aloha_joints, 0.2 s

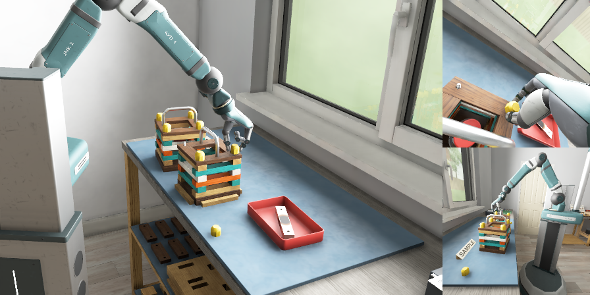R joints 69 27 110 12 7, 271 -507 176, 3 12 -99, 26 -96 -11, 10, tips 13 28 124, 15 64 124, 6 43 69. Torso joints 663. Base. Camera -1036 -507 714, 92 3 -38, 4 -100 3
[1.211, 0.477, 1.923, 0.204, 0.116, 0.11, 0.013, 0.028, 0.124, 0.015, 0.064, 0.124, 0.006, 0.043, 0.069, 0.663, 0.000, 0.000, 0.000]

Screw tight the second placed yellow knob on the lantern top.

[1.235, 0.452, 2.010, 0.082, 0.541, 0.00, 0.014, 0.027, 0.124, 0.016, 0.065, 0.124, 0.006, 0.043, 0.071, 0.663, 0.000, 0.000, 0.000]
